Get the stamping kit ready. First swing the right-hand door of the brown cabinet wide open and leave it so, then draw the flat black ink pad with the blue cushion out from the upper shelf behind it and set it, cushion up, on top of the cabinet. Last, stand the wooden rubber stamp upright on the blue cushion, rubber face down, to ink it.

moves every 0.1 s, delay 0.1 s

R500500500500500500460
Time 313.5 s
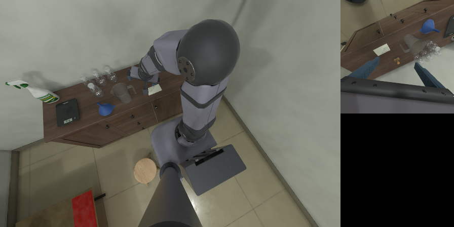C569 R457645360468586540407463503128e516532287

R500504501499503501460
R499511502497508503460
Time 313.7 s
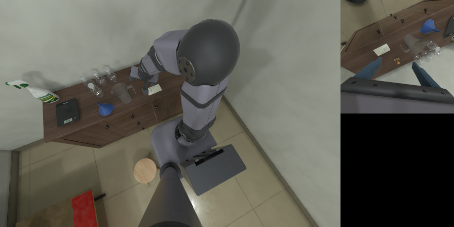C569 R457645360468586541407463504095e516532287

R499521502494514506476
R500531503491520508500
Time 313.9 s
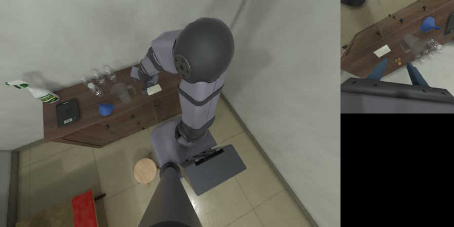C569 R457648360468586540409461512064e514533289

R502539502490524510500
R504542500489525511500
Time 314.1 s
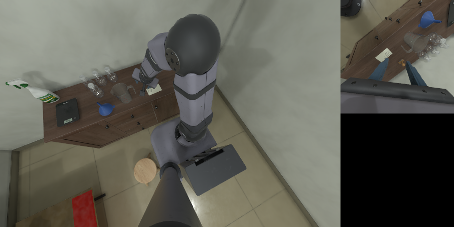C569 R457655361469587539415457529064e511534293

R507544497487525512500
R509547493485526513500
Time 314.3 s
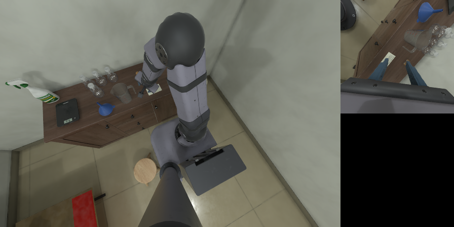C569 R458664361470587538425454548064e506537299

R511552489482529515500
R512550488483528514500
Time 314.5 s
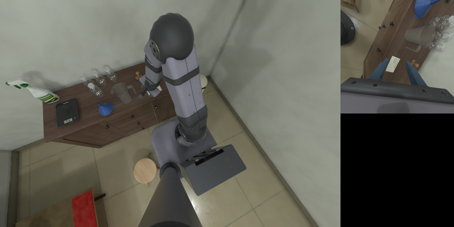C568 R460675359468589534441454566064e502540307

R512543488484526513500
R513541486484526514500
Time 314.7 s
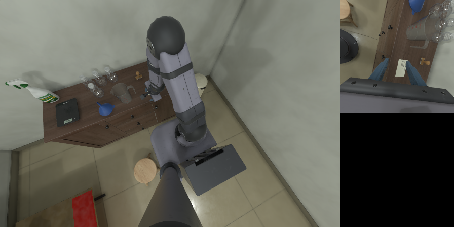C569 R462685356466589530460458581064e499546315

R513539486484526514500
R512536487484526513500
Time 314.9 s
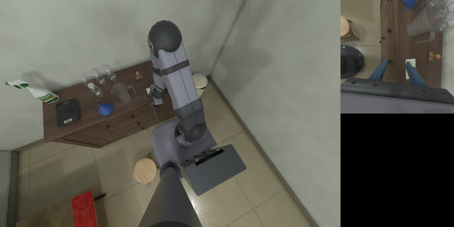C569 R465693353462589526481465592064e498553323

R511534489484526513500
R510532492484527513500
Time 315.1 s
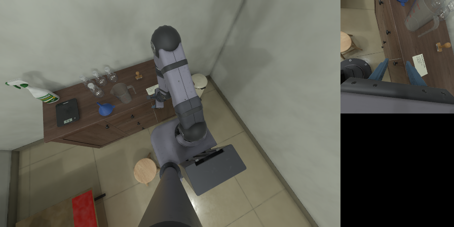C569 R468701351458588523503476597064e498560331

R509531494485527514500
R508530497485527514500
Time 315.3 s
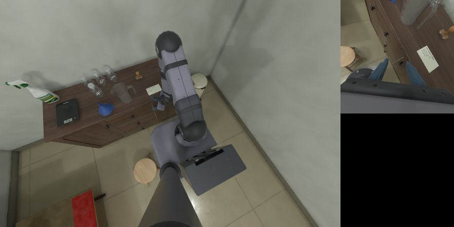C569 R470708349454586522524489596064e500568338

R508530501486527514500
R507531505486527514500
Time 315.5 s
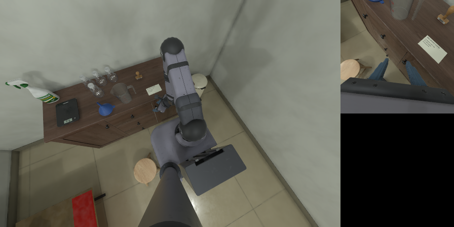C569 R471714349450584522544502590064e503577343

R506533508487526514500
R505535513487527514500
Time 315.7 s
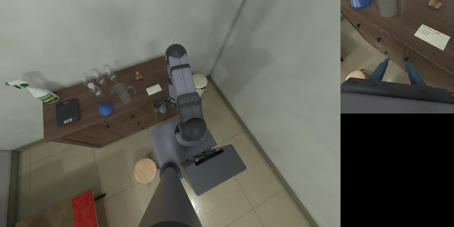C569 R473721350446581524560517579064e507587348

R505536516487526514500
R503536519489523513500
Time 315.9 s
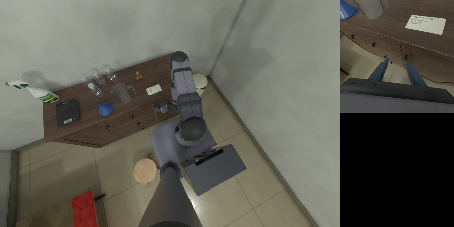C569 R473729353443577528571530563064e511597351

R502532520491520511500
R501524516493515508500
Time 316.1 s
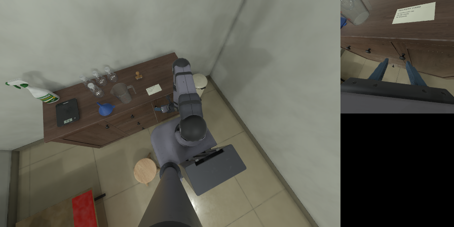C569 R474737357440574531577542548064e515607352

R501516512495509505500
R501509507498505502500
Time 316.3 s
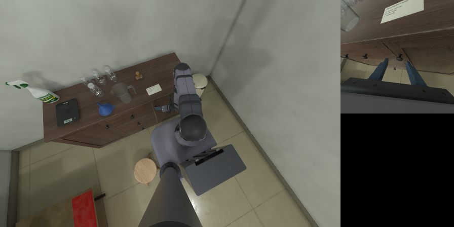C569 R474741360439572533579548538064e516614351

R500504504499502501500
hold
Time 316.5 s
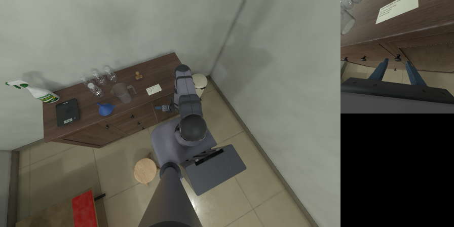C569 R474743361440572534579550535064e517616351

hold
hold
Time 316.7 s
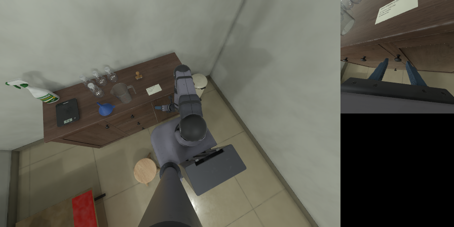C569 R474743362439572534579550535064e517617351

R499502500501500500497
R495507502500500500497
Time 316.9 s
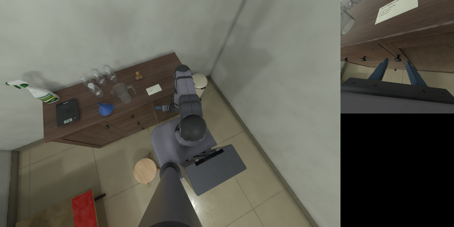C569 R474743362439572534579550535062e517616351

R491513504
R488518505
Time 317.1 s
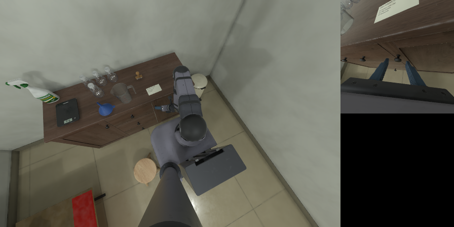C569 R473745362439572534579550535061e516618351

R486521505
R486522506501501500500
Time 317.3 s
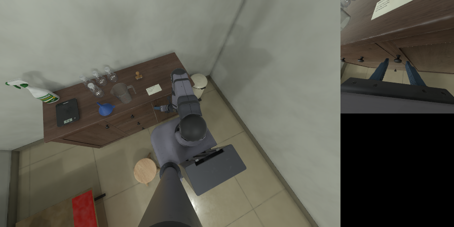C569 R470749363439572534579550535061e513621350

R487519506
R490515504
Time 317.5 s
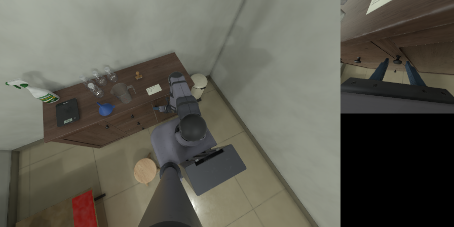C569 R467754364439572534579550535061e510626348

R494510503500500499460
R498505501500500499460
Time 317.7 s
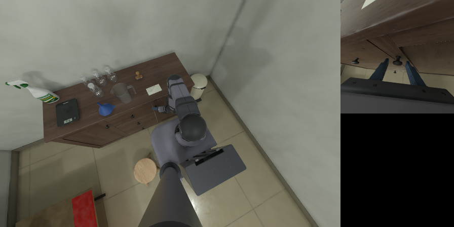C569 R465757365439572535579550535058e508629347

R499501500500500500460
R500500500500500500490
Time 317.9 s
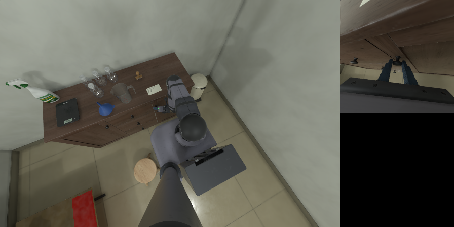C569 R465758366440572535579550535034e507630347

R501500497500499500490
R504500491500497500490
R509500482500494500500
